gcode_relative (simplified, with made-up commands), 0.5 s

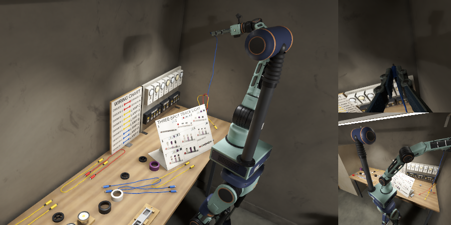R 548 -411 680, 91 20 -36, 22 -98 0, 10. Base. Camera -419 1186 1036, 55 -69 -48, -74 -67 10

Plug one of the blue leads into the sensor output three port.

G91 G1 X0.0 Y0.0 Z0.0 A0.0 B0.0 C0.0 S5.8
